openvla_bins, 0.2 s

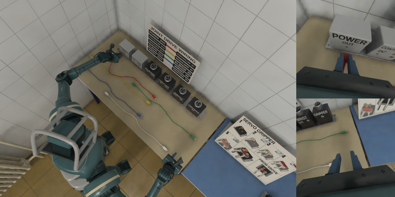R 182 362 1294, 46 -22 86, 73 65 -22, 30. L -219 -340 1631, 47 -25 85, 73 65 -21, 13. Base. Camera 2262, 3 -35 -93

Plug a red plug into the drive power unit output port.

128 128 128 128 128 128 69 129 127 129 128 128 128 1 128 128 128
